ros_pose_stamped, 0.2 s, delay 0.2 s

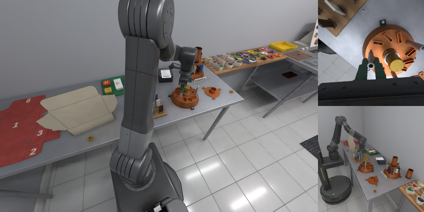R 346 -417 134, 0 0 -100, 71 -71 -1, 15. Base. Head -26 49. Camera -99 -36 636, 58 -28 -76, -43 -90 0
pose: {position: {x: 0.3464, y: -0.4169, z: 0.1339}, orientation: {x: -0.923, y: -0.384, z: 0.001, w: 0.003}}
gripper: {position: 0.0151}
base: {forward: 0.0000, left: 0.0000, turn_left: 0.000}
head: {pan: -0.450, tilt: 0.863}

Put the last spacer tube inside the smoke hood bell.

pose: {position: {x: 0.3463, y: -0.4167, z: 0.1066}, orientation: {x: -0.923, y: -0.384, z: 0.001, w: 0.002}}
gripper: {position: 0.0112}
